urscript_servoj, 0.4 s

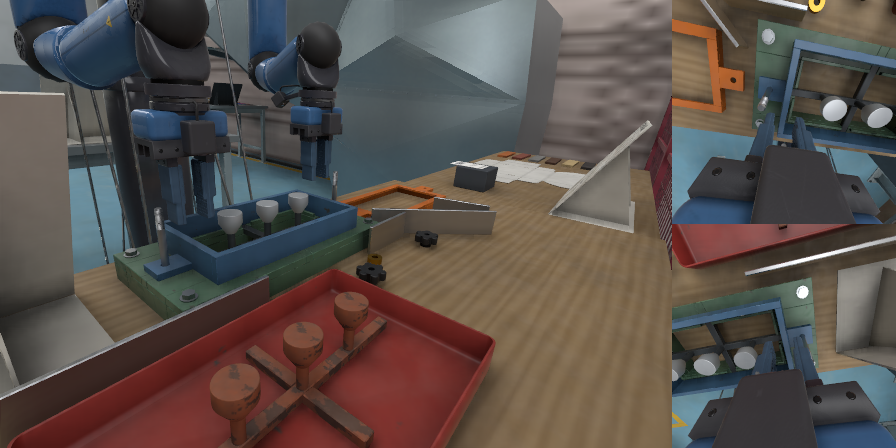R joints 0 -11 114 0 -102 5, 364 -217 126, 1 0 -100, -10 -100 0, 28. L joints -29 -9 112 0 -102 23, 341 73 127, 1 0 -100, -10 -100 0, 28. Torso joints 816. Base. Camera 754 -464 279, -52 78 -36, 82 57 5
servoj([0.0047, -0.1994, 1.9868, 0.0003, -1.7805, 0.0938]) # right
rq_move(179) # right
servoj([-0.5016, -0.1625, 1.9579, -0.0031, -1.7858, 0.4052]) # left
rq_move(179) # left
set_torso([0.816])
set_base([0.000, 0.000, 0.0000])

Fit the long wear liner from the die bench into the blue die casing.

servoj([0.0398, -0.1560, 1.9837, -0.0007, -1.8193, 0.2519]) # right
rq_move(187) # right
servoj([-0.4382, -0.1179, 2.0195, -0.0054, -1.9003, 0.4122]) # left
rq_move(190) # left
set_base([0.000, 0.000, -0.0001])
